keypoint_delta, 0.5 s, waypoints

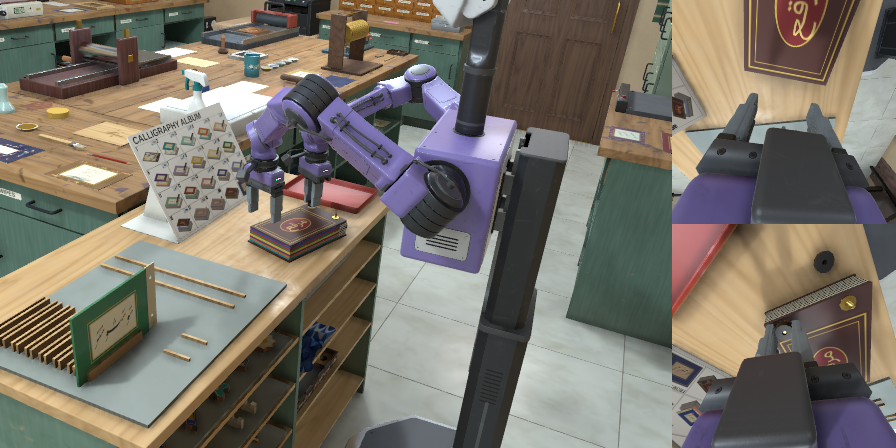R -7 741 1675, -1 100 0, 60 0 -80, 23. L -125 691 1462, 3 100 4, 77 0 -64, 71. Base. Camera 1614, 4 44 90, 100 -8 0

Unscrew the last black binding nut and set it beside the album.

R507476506521500485478499514 L500500500500500500500500500 B500500500
